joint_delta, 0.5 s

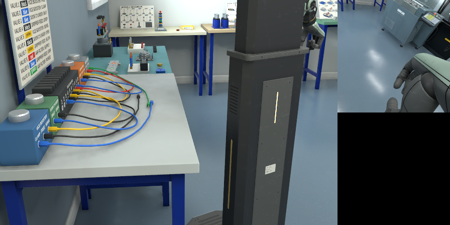R joints 77 15 96 2 -76 16, 246 -567 1013, 20 7 -98, 1 -100 -7, 12, tips 22 34 129, 23 78 131, 8 52 89, -14 48 80. Torso joints 828. Base. Camera -1035 823 1357, 84 -42 -35, -45 -89 -1

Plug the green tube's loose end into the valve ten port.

R501499502501499499500t500500500i500500500m500500500r500500500 B497500518
